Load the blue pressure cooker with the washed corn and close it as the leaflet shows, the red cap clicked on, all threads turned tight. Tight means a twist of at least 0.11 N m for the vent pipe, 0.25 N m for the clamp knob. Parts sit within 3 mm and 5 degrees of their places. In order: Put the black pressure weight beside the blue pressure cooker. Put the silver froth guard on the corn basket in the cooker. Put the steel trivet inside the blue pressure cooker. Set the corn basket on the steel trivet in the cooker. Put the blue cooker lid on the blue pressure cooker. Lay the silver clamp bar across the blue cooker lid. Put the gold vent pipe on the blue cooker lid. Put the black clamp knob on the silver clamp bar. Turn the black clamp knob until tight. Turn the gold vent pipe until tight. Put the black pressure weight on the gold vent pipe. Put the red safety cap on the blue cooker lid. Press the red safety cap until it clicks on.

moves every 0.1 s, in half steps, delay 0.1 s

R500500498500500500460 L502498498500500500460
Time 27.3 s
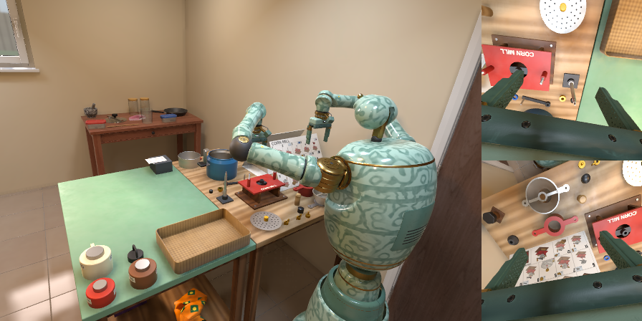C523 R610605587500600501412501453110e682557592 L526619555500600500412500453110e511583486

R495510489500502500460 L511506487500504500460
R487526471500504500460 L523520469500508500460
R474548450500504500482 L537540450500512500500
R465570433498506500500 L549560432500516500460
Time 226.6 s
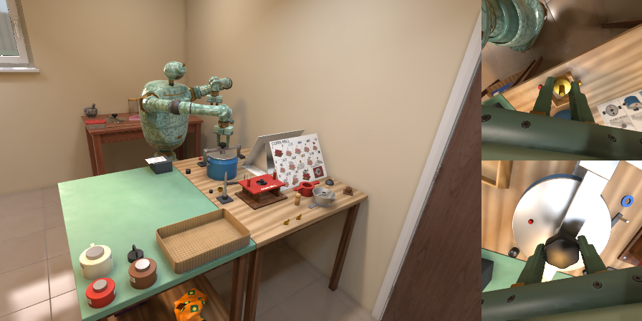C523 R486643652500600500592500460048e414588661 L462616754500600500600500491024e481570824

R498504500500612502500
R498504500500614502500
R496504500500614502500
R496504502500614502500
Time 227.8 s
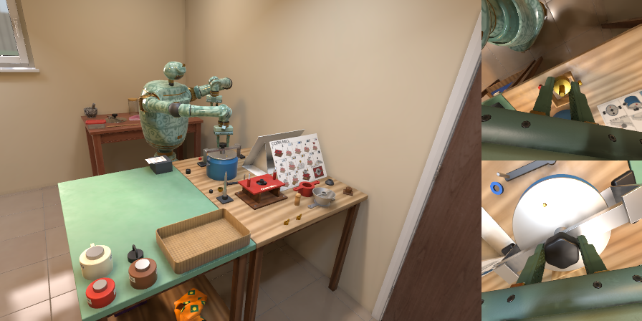C523 R486643652500600499402500482048e414592660 L462616754500600500600500491024e481570824

R500504504502614500500
R500504504502614500500
R500502502502614500500
R500502502502614500500
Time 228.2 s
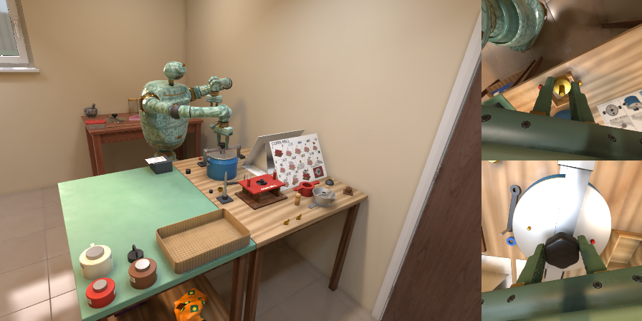C523 R486643652500600500423500564048e414594660 L462616754500600500600500491024e481570824

R502502502502612500500
R502502502502612500500
R500500502502614500500
R500498500502588500500
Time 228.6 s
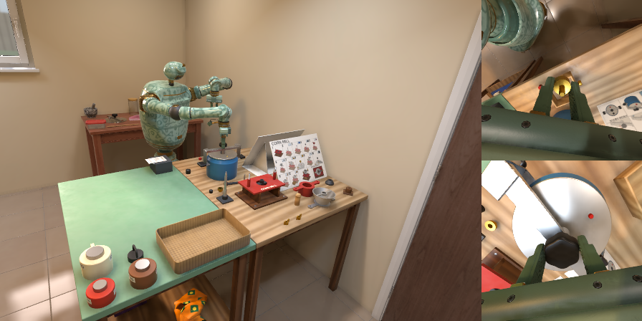C523 R486643652500600500487501599048e414596660 L462616754500600500600500491024e481570824

R500498500502542500500
hold
hold
R498498500502500500514
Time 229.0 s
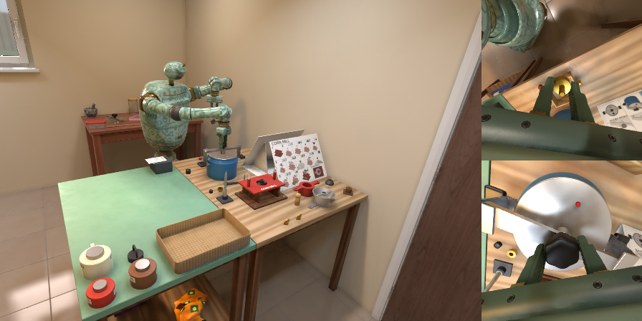C523 R486643652500600499538501593048e414597661 L462616754500600500600500491024e481570824

hold
hold
hold
R498498502500492500500
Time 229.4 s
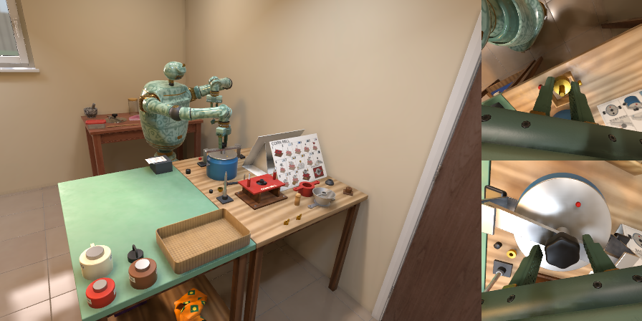C523 R486643652500600500538500593062e414597661 L462616754500600500600500491024e481570824

R498498502500452500500
R500498500500408500500
R500500500500390500500
R498500502500388498500
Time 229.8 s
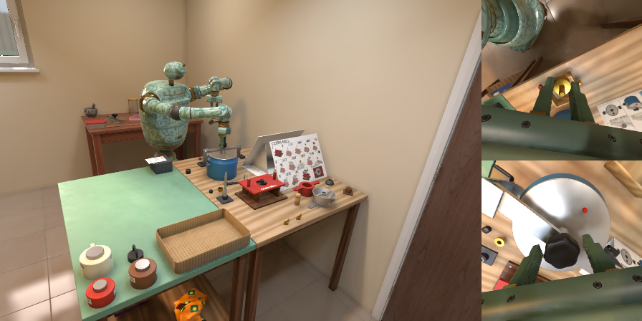C523 R486643652500600500513500599062e414596661 L462616754500600500600500491024e481570824

R498498502500386498500
R498498500500386500500
R500498500500386500500
R500500500500386500500
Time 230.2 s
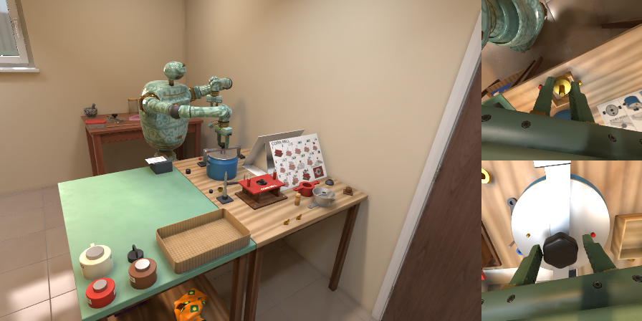C523 R486643652500600500425500567062e414594660 L462616754500600500600500491024e481570824

R498498500500386498500
R498498500500386498500e496500496
R498500500500388500500
R500500502500388500500
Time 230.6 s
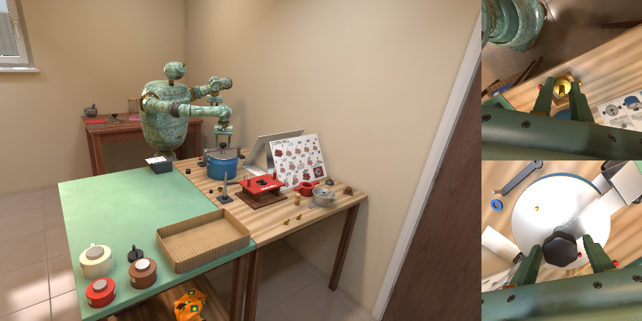C523 R486643652500600500401500486062e414592660 L462616754500600500600500491024e481570824

R500498502500386498500
R498498500500386498500
R498498498500386500500
R498498500500388500500
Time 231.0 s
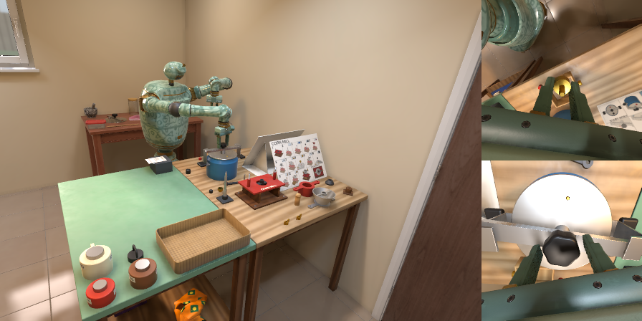C523 R486643652500600500447500415062e414591660 L462616754500600500600500491024e481570824

R500500502500388498500
R500498500500386498500
R498498500500386500500
R498498500500386500500
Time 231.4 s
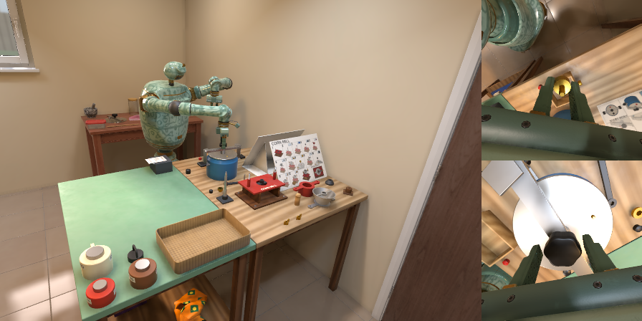C523 R486643652500600500530500405062e414589660 L462616754500600500600500491024e481570824

R500500500500386500500
R500498500500394500500
R498498502500436500500
R498498502500478500500
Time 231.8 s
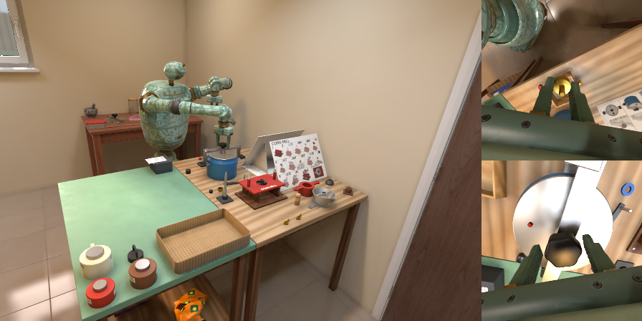C523 R486643652500600500591500459062e414588661 L462616754500600500600500491024e481570824

hold
hold
R500500500500502500460
R498500500500500500460
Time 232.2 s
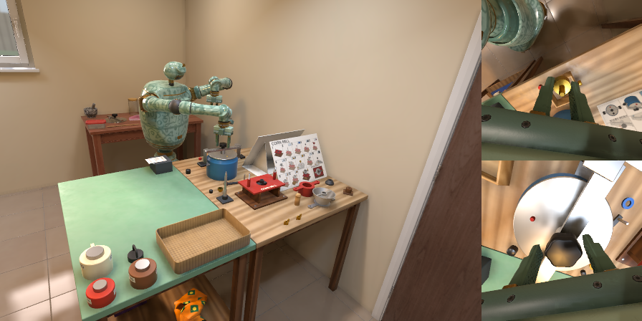C523 R486643652500600500595500469062e414587661 L462616754500600500600500491024e481570824

R498498502500500500460
R498498502500500500490
R498498500500508500490
R498500500500546500490
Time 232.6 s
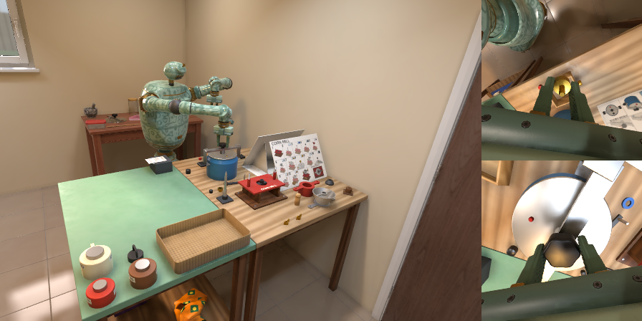C523 R486643652500600500595500468048e414587661 L462616754500600500600500491024e481570824

R498502500500586500500
R498504500500604500500
R498504500500606500500
R498504502500606500500e500512496
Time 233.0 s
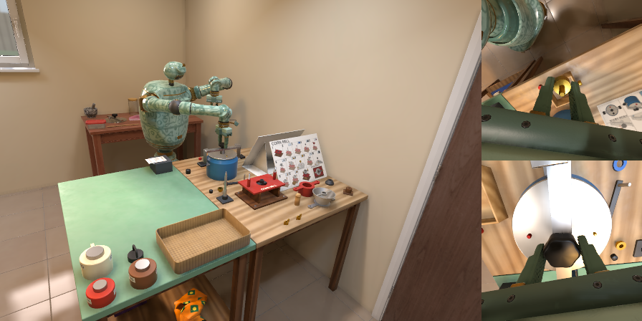C523 R486643652500600500557500418048e414588661 L462616754500600500600500491024e481570824

R498504502500608500500
R498506502500608500500
R498510500500606500500
R498510500500606500500
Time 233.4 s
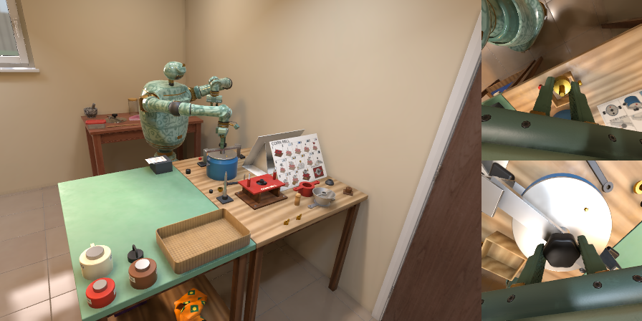C523 R486643652500600500479500402048e414590660 L462616754500600500600500491024e481570824

R498510502500600502500
R498510502500562502500
R498510502500522502500
hold
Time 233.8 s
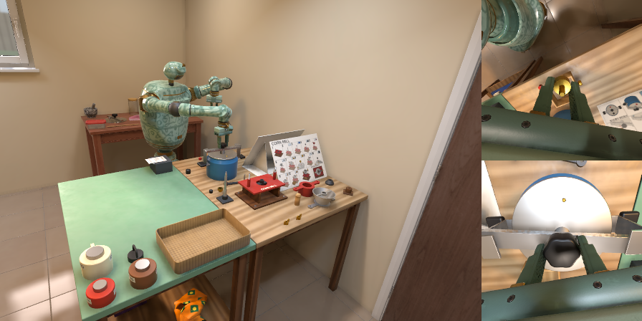C523 R486643652500600500429500429048e414591660 L462616754500600500600500491024e481570824

hold
R498510502500508502500
R498510502500514502500
R498510502500518502500
